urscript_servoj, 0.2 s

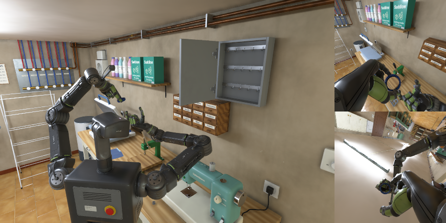R joints 115 45 -106 113 -107 -55 69, 404 -22 597, 18 31 93, -47 86 -20, 46, tips 15 5 124, 15 88 125, 7 44 74, -10 40 66, -21 40 59. L joints 146 24 -70 77 96 -103 95, 381 47 675, 25 -53 -81, -93 -37 -4, 29, tips 15 -17 124, 15 -76 125, 6 -45 63, -10 -43 56, -22 -42 51. Torso joints 466. Camera -643 -357 898, 95 12 -27, 12 -99 -1
servoj([2.0134, 0.7926, -1.8586, 1.9636, -1.8744, -0.9587, 1.2030]) # right
rq_move(132) # right
set_thumb([0.015, 0.005, 0.124]) # right
set_index([0.015, 0.088, 0.125]) # right
set_middle([0.007, 0.044, 0.074]) # right
set_ring([-0.010, 0.040, 0.066]) # right
set_little([-0.021, 0.040, 0.059]) # right
servoj([2.5428, 0.4125, -1.2224, 1.3374, 1.6799, -1.8008, 1.6531]) # left
rq_move(179) # left
set_thumb([0.015, -0.017, 0.124]) # left
set_index([0.015, -0.076, 0.125]) # left
set_middle([0.006, -0.045, 0.063]) # left
set_ring([-0.010, -0.043, 0.056]) # left
set_little([-0.022, -0.042, 0.051]) # left
set_torso([0.466])

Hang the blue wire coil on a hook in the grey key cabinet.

servoj([2.0506, 0.7918, -1.8863, 1.9615, -1.9239, -0.9183, 1.2691]) # right
set_index([0.015, 0.089, 0.125]) # right
servoj([2.5492, 0.3769, -1.2222, 1.3055, 1.6719, -1.7977, 1.6594]) # left
rq_move(219) # left
set_thumb([0.017, -0.041, 0.119]) # left
set_index([0.017, -0.054, 0.120]) # left
set_ring([-0.011, -0.042, 0.056]) # left
set_little([-0.021, -0.041, 0.051]) # left
